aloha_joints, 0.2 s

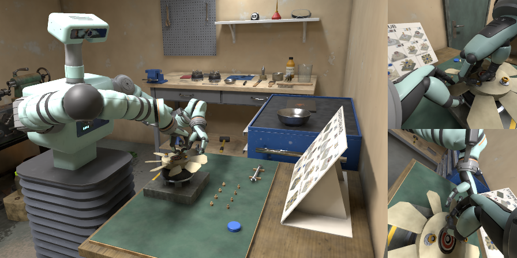R joints 106 45 -94 113 86 -46 54, 433 37 136, 0 -1 -100, 51 86 -1, 0, tips 15 30 90, 15 49 92, 6 38 53. L joints 38 42 -23 115 92 -78 63, 463 75 120, -26 -59 -76, -92 40 0, 20, tips 13 -17 105, 12 -62 106, 5 -36 62. Torso joints 245. Base. Camera 885 -912 583, -37 87 -32, 93 37 -4
[0.670, 0.730, -0.397, 1.999, 1.607, -1.363, 1.092, 0.25, 0.013, -0.017, 0.105, 0.012, -0.062, 0.106, 0.005, -0.036, 0.062, 1.857, 0.790, -1.634, 1.978, 1.499, -0.811, 0.950, 0.01, 0.015, 0.030, 0.090, 0.015, 0.049, 0.092, 0.006, 0.038, 0.053, 0.245, 0.000, 0.000, 0.000]

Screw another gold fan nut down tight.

[0.670, 0.731, -0.396, 1.999, 1.607, -1.364, 1.093, 0.22, 0.013, -0.017, 0.105, 0.012, -0.059, 0.106, 0.005, -0.037, 0.061, 1.921, 0.727, -1.669, 2.052, 1.334, -1.084, 1.659, 0.00, 0.016, 0.034, 0.088, 0.016, 0.042, 0.089, 0.006, 0.038, 0.053, 0.245, 0.000, 0.000, 0.000]
